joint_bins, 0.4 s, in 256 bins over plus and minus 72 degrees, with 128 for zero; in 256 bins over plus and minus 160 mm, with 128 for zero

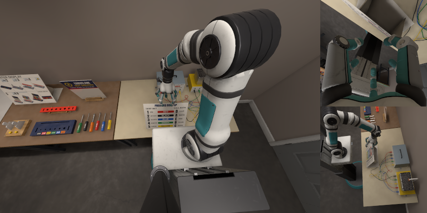R joints -15 15 124 7 61 121, 378 113 1146, -37 2 -93, -34 -93 12, 87, tips 0 -51 147, 49 -16 147, 31 42 146, -30 42 146, -49 -16 147. Torso joints 866. Base. Camera 6 184 1792, 45 -3 -89, -7 -100 0

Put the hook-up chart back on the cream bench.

124 115 134 123 124 136 141 128 128 128 128 128 128 128 128 128 128 128 128 128 128 128 128 128 128 128
